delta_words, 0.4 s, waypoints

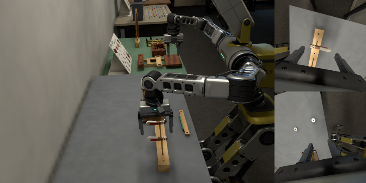R 188 520 1568, 0 100 0, 100 0 -1, 48. L 40 592 873, 4 100 0, -100 4 1, 100. Base. Camera 1522, -3 43 90, 100 6 0

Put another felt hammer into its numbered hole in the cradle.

R right 0 L down 36 tipaway 0 B500500500
